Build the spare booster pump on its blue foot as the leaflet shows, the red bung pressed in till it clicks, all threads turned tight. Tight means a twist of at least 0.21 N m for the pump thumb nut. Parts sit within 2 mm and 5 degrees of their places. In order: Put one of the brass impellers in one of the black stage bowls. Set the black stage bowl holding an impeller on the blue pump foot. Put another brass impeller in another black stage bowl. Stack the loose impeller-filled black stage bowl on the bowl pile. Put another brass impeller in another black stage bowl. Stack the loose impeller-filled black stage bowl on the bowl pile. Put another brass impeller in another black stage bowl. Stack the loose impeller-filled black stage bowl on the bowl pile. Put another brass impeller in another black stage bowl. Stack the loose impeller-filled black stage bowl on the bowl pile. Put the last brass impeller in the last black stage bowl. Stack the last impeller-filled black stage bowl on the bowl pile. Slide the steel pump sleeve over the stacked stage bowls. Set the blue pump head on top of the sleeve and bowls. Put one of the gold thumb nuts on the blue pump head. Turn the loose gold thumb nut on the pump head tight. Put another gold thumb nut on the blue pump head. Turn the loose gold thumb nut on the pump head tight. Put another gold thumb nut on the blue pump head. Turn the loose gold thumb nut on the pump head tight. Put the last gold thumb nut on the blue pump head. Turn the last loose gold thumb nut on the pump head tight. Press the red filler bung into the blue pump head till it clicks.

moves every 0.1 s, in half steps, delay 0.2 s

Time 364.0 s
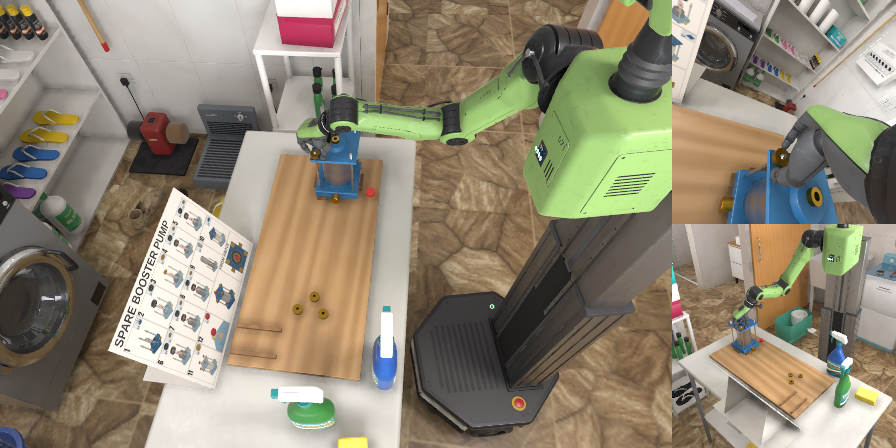C557 R468745467505600509414500551020t515523624i515572625m506543574r490541566e559714458

R500502496517470494500
R500502496513474495500
R501502497512480496500
R502502499508488498500t500499500
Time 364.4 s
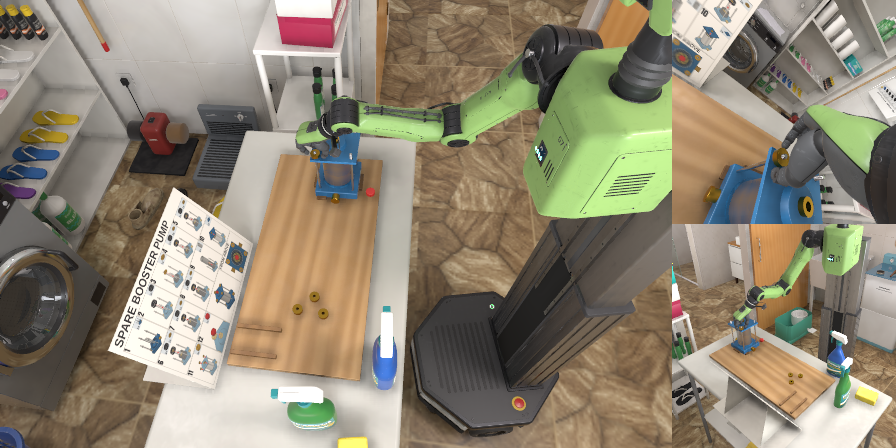C557 R469745467507597523404500528020t515523624i515572625m506543574r490541566e560714457

R500500500504494498500
hold
hold
Ri500499500
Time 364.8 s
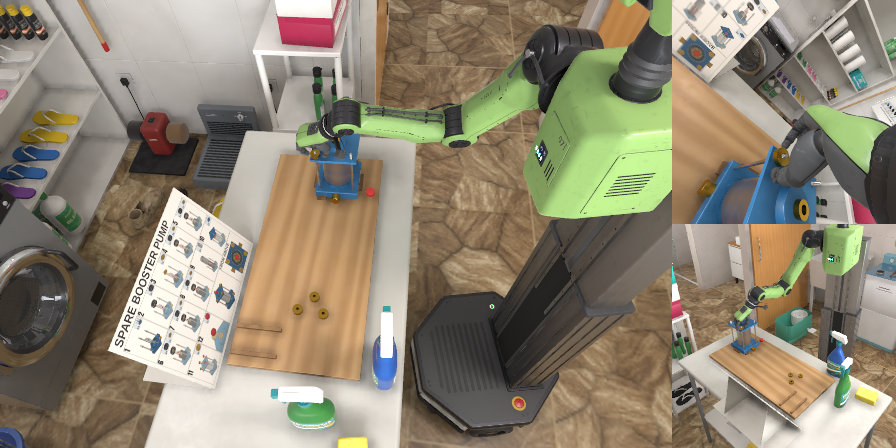C557 R469745467506596527402500522020t515522624i515572625m506543574r490541566e561715457

Rt500508500i500490500
Rt500511500i501488500
Rt500511500i500491500
Rt501500500i501496499
R502502499t501508497i502488496m500500498r500500498
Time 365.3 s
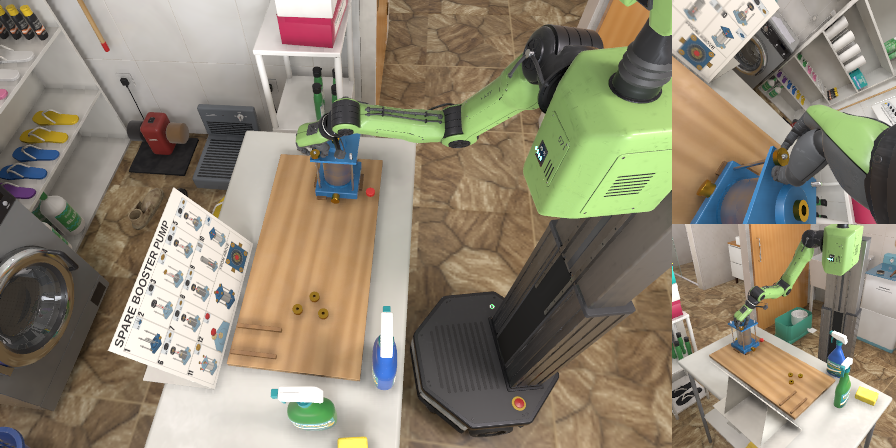C557 R468745467506596527402500522013t515527624i515567626m506543574r490541566e560715457

Rt502516494i504480492m500500497r500500497
Rt502519493i504478491
Rt502521493i504476491m500500497r500500497
R501500497498502501500i503477492m500500497r500500497
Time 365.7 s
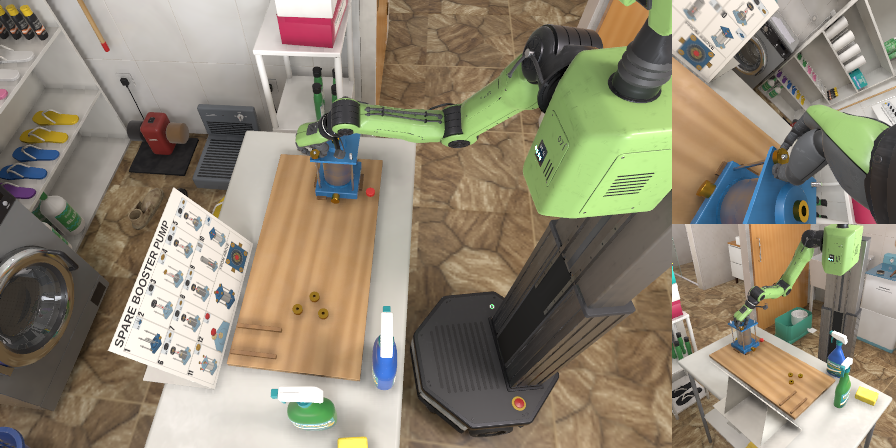C557 R468745467506596527402500522011t516529624i516565625m507543571r490541563e560715457

R501500497495508503500t501520494m500500497
R500500500492514502500m500500497r500501497
R501500502488522504500
R501498502485526505500m500500497r500501497
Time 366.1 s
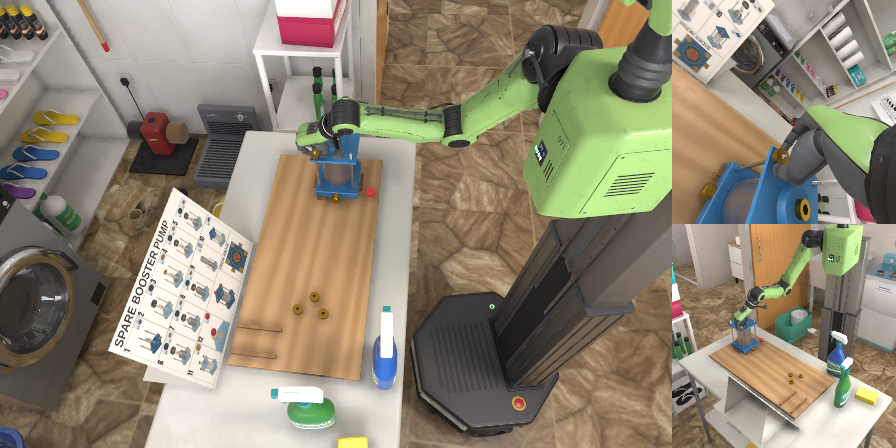C557 R468745467506597524403500526010t515529624i515565625m507544568r490541560e560715457

R502498504486528507500
R502498504486528507500t505520493m500500497r500501498
R504498503486528507500
R504498503487528509500
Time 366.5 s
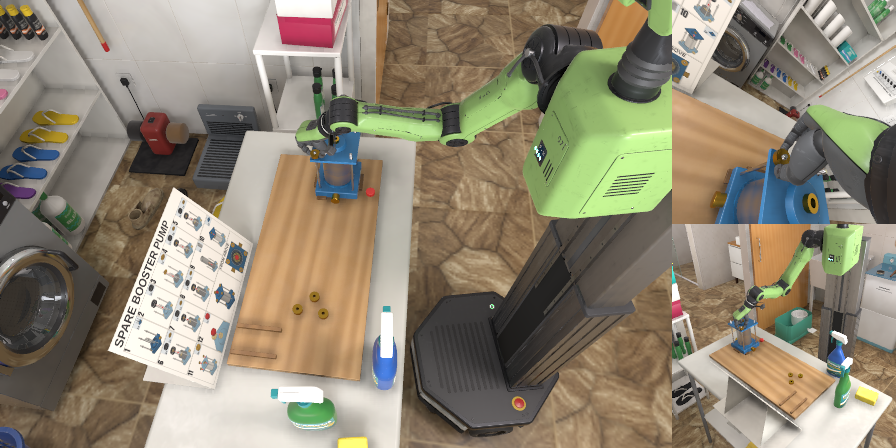C557 R468745467506599513410500544010t512529624i515564625m507544565r489542557e559714457

R504498504485528510500t508520494m500501499r500501499
R504498504486530512500
R505498502486528512500
R505500502488526511500t510521494i503479493
